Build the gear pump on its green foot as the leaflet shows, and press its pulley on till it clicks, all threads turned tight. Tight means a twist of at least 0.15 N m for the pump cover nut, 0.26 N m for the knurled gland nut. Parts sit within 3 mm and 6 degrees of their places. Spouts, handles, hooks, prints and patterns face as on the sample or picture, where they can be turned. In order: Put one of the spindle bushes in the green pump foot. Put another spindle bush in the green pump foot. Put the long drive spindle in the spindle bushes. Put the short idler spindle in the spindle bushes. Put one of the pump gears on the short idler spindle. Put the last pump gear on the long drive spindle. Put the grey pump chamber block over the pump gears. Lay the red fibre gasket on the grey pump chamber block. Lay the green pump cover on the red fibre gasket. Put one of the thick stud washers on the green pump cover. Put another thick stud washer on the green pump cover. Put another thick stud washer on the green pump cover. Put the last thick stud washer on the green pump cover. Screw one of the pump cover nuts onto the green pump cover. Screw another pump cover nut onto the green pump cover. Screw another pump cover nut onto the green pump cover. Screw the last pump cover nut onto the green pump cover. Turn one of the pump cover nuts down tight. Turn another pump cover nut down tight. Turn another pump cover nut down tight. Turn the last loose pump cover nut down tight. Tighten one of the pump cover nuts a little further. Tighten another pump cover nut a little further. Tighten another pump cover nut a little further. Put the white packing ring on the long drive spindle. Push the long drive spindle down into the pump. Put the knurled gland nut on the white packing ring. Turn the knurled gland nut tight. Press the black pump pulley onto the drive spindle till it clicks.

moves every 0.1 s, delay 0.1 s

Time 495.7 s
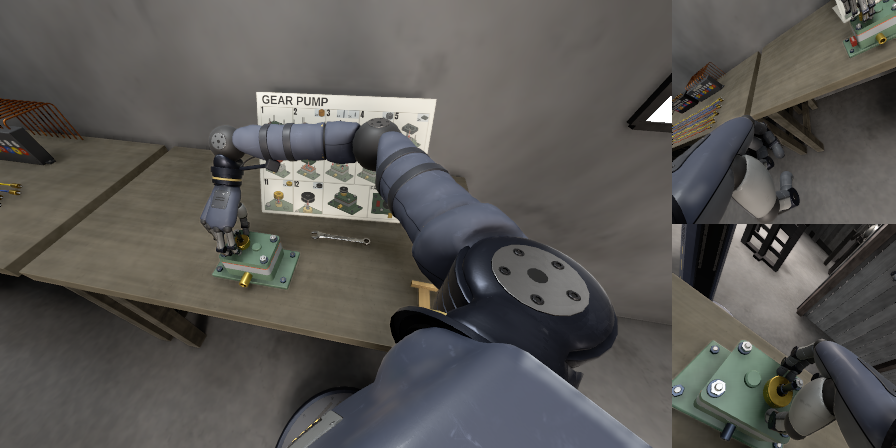C548 R441612337500600500481500402042t515518624i524575625m506575626r490541566l479539560e519557350 L365578228500600500519500402009t518470607i518436608m506457574r490460566l478461560e398549133 E458548

Rt500505500i500495500m500494500
Rt500505500i500495500m500494500
Rt500504499i500498500m500497499
Rt501515497i499494499m500493497r500500498l500500498
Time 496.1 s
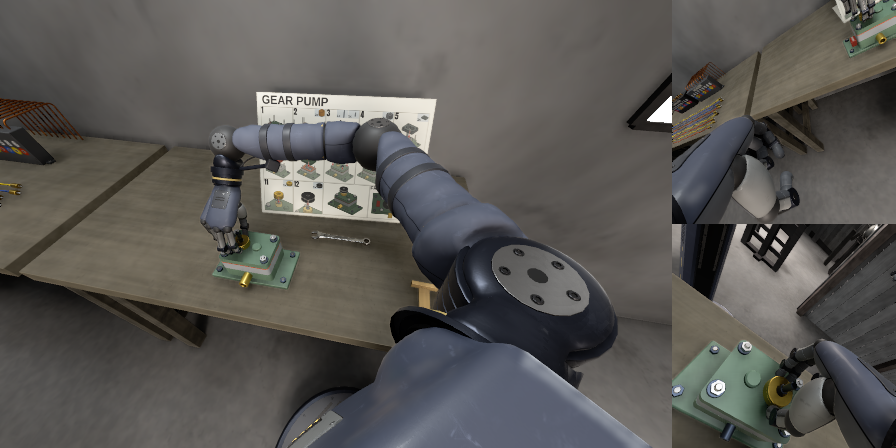C548 R441612337500600500481500402033t515523624i524571626m506570626r490541565l479539559e519557350 L365578228500600500519500402009t518470607i518436608m506457574r490460566l478461560e398549133 E458548

R500500501t502525493i498489497m500488495r500500497l501500497
Rt502528491i498486496m499487495r500500497
Rt503528491i498484496m499485495r500500497l501501497
Rr500500497
R500499500500501500500r500500497l500500498
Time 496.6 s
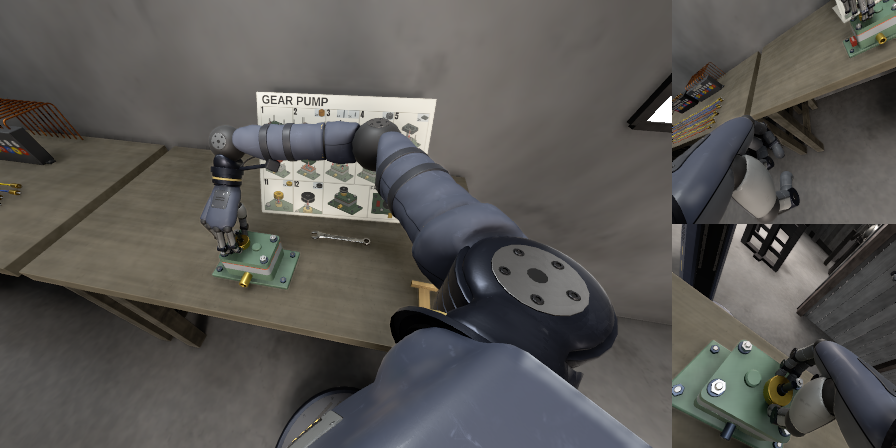C548 R441612337500600500481500402031t515524624i524571625m506569625r490540562l479540556e519557350 L365578228500600500519500402009t518470607i518436608m506457574r490460566l478461560e398549133 E458548

R500499500500507500500r500500497l500500498
R500499500500516500500e515497503
R501500500500527500500r500501497l500501498 Le500500500
R501500500500536500500e534494505
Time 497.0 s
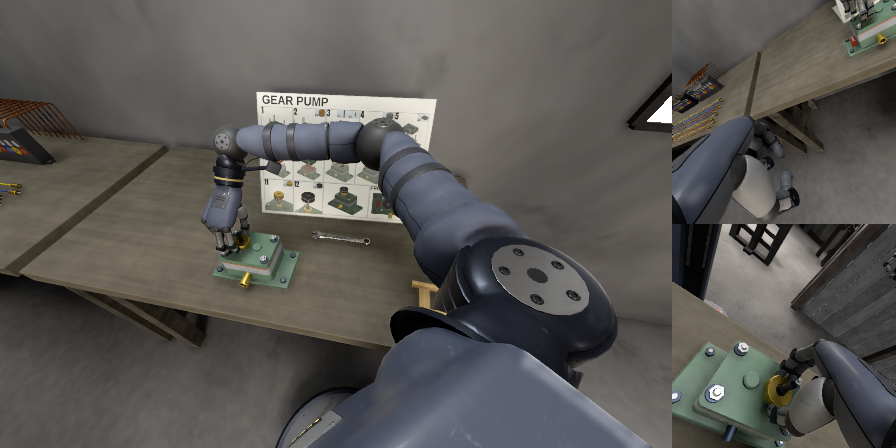C548 R441613337500600500459500409031t515524624i524571625m505568625r490541558l479540553e525557351 L365579228500600500519500402009t518470607i518436608m506457574r490460566l478461560e398549133 E458548

R500499500500541500500 Le499503501
R500500500500541500500r499501499l500501498e531486503
R500499500500536501500
R499499500500529501500
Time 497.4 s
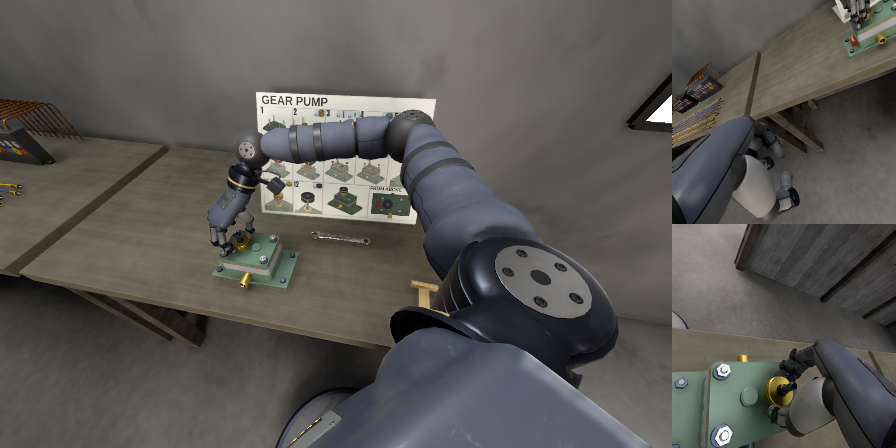C548 R441611337500600500419501441031t512524624i524570625m506569626r490542557l478541551e537551352 L365577228500600500519500402009t518470607i518436608m506457574r490460566l478461560e397549133 E458548

R498499501499517501500i498486496r500501499
R498499501499507500500t509529490i498487496
hold
hold
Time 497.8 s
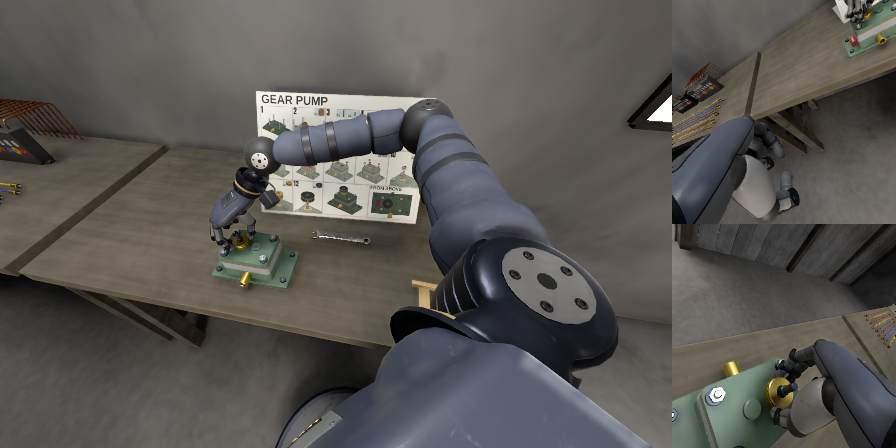C548 R441611336500600499409500459030t510524624i525569625m506569626r490543556l478542551e539550352 L365577228500600500519500402009t518470607i518436608m506457574r490460566l478461560e397549133 E458548

R500500500500500500500t511529491
hold
Rt512530490
R499500500
Rt511527492i497489497m500487495
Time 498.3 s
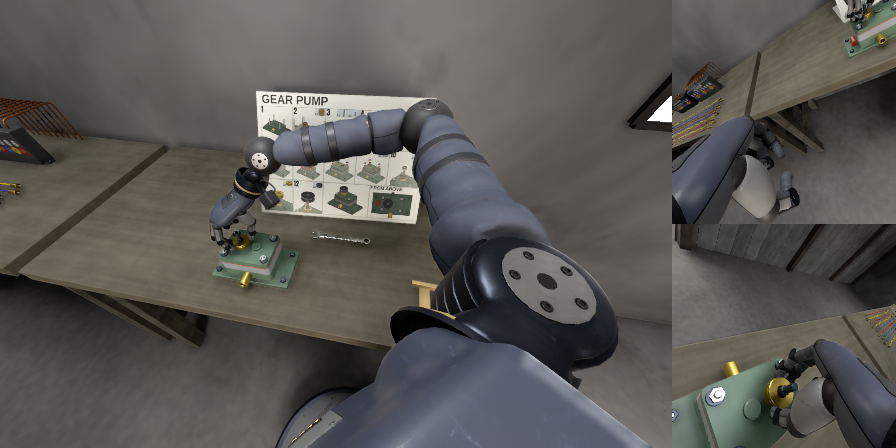C548 R441611336500600499409500459030t511523624i525569625m506569626r490543556l478542551e540550352 L365577228500600500519500402009t518470607i518436608m506457574r490460566l478461560e398549133 E458548

Rt505513498i499495499m500494498
R499499501t499500500i500501500m500501500
R499499501501501500500t499499500i500502500m500502500
R499500501t499498500i500503500m500503500
Rt499497499i500503500m500504500
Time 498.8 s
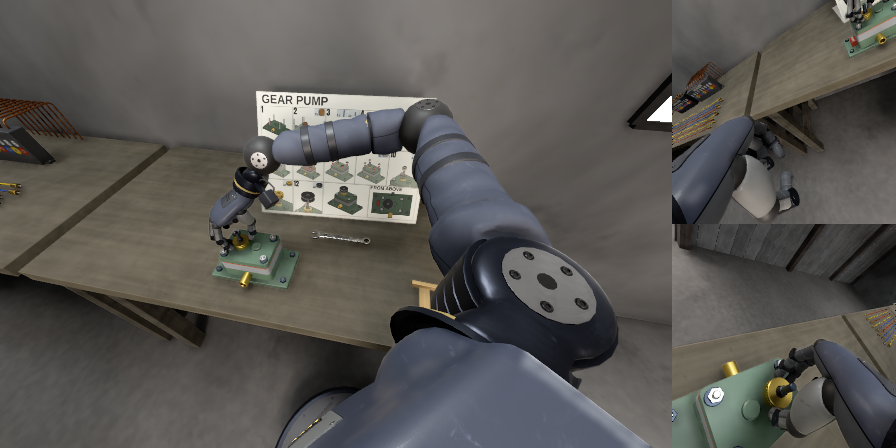C548 R441611337500600500409500459035t511521624i525571625m506570626r490543556l478542551e540550352 L365577228500600500519500402009t518470607i518436608m506457574r490460566l478461560e398549133 E458548

Rt501495500i500505500m500505500r500498502l500499501
Rt503497500i499503500r500498506l500498505
Rt503499500i499502500r500500505l500499504
Rt502501500r500500503l501499506
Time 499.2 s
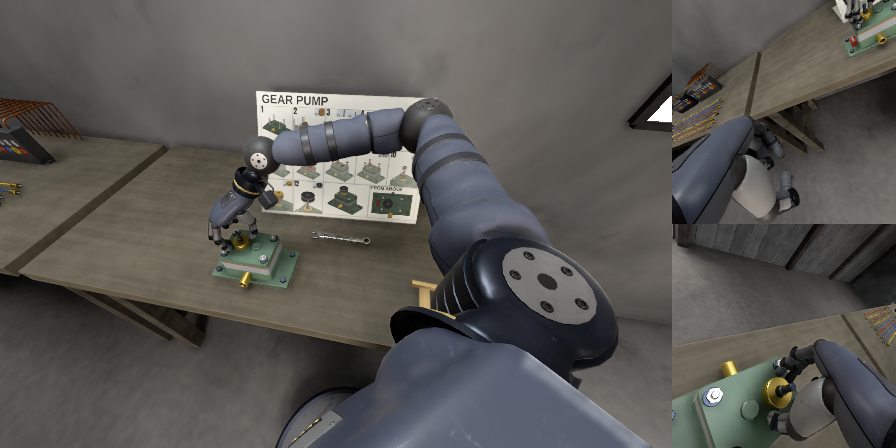C548 R441611337500600500409500459044t513516624i524575625m506576626r490541560l478540554e540550352 L365577228500600500519500402009t518470607i518436608m506457574r490460566l478461560e398549133 E458548

Rr500500502
Rt501501500r500500502l501499504
Rr500500502l500500502
Rr500500502
